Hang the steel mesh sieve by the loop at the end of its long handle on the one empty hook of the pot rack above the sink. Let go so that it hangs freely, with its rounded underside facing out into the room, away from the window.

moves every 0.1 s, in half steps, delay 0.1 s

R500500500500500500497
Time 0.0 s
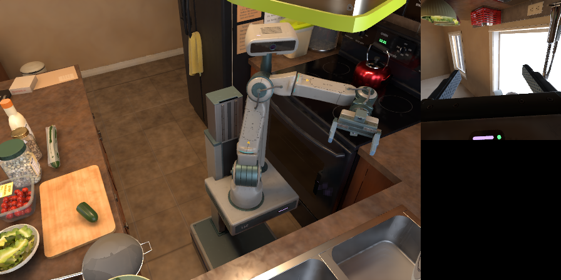C541 R591664421454511412589507455110e534655499

R486504495498502498500
R467512490495506492495
R441522484491510485500
R421530479487514481494
R405536476485518477500e466506534
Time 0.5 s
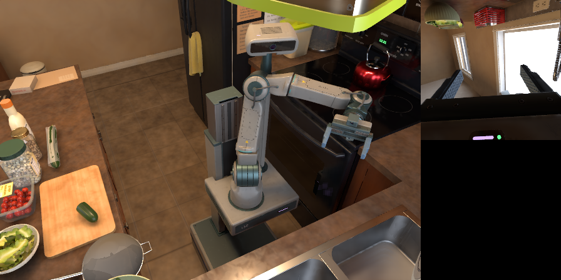C541 R583667419451511414587499450096e531655501

R394542471482520475494e462506528
R388544469480520473500e464508526
R384546468478520472494e468508526
R386546470478520472500e476508527
R386548470478520474494e477506517
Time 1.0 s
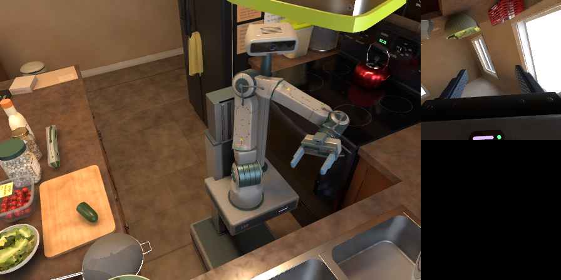C541 R558677413440509420576474440085e522657509

R388540465476520474500e484502505
R391526453472522472494e501498492
R394514439468524470500
R396506431468524472494
R397506427468524474500
